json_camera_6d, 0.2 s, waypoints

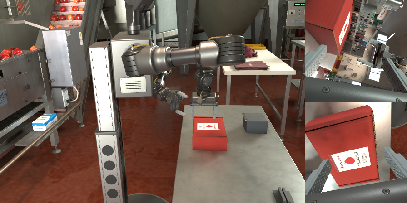R 248 70 1369, 8 85 52, -99 0 15, 96. L 182 23 1601, 55 34 -76, 5 -93 -38, 103. Base. Camera 705, -4 -94 -34
{"right": {"position": [0.248, 0.070, 1.369], "rotation": [-0.131, 0.525, -0.841, -0.988, -0.004, 0.152], "gripper": 0.096}, "left": {"position": [0.182, 0.023, 1.601], "rotation": [0.836, -0.163, 0.524, 0.055, -0.925, -0.375], "gripper": 0.103}, "base": [0.000, 0.000, 0.000]}

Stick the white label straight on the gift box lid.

{"right": {"position": [0.235, 0.055, 1.323], "rotation": [-0.127, 0.591, -0.797, -0.989, -0.010, 0.150], "gripper": 0.110}, "left": {"position": [0.182, 0.009, 1.629], "rotation": [0.876, -0.142, 0.460, 0.052, -0.923, -0.382], "gripper": 0.110}, "base": [0.000, 0.000, 0.000]}
